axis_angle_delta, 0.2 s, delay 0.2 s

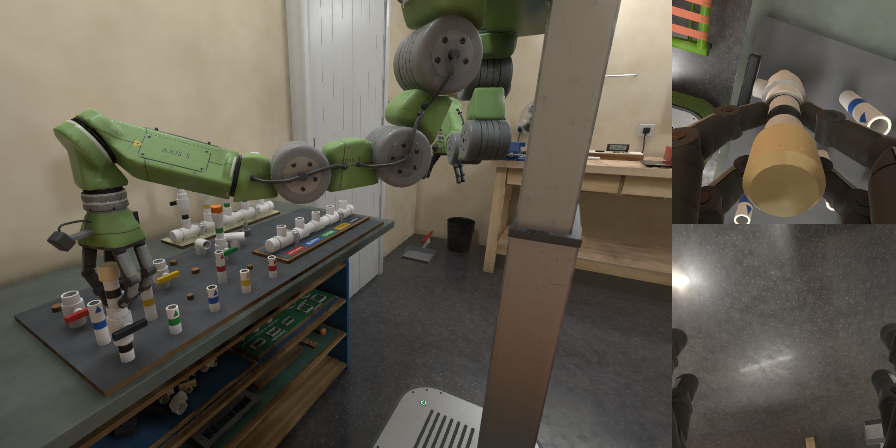R 259 -544 163, 0 0 -100, 99 -16 0, 126, tips 18 -74 147, 18 74 147, -18 74 147, -18 -74 147. L 460 582 129, 0 3 -100, 96 28 1, 15, tips 19 15 146, 18 -16 145, -18 -7 143, -18 6 143. Base. Camera -125 814 417, 52 -79 -31, -84 -55 -2

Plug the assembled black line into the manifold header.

right position: 0.2 0.4 0.2; rotation: -0.77 0.63 -0.02 0.2; middle: 0.0 0.0 0.0
left position: 0.2 0.2 1.8; rotation: -0.99 0.16 0.02 1.5; gripper: 0.1; thumb: 0.0 -1.0 -0.3; index: 0.0 1.4 -0.4; middle: 0.0 0.4 -0.2; ring: 0.0 -0.3 -0.1
base: 0.0 0.0 0.0
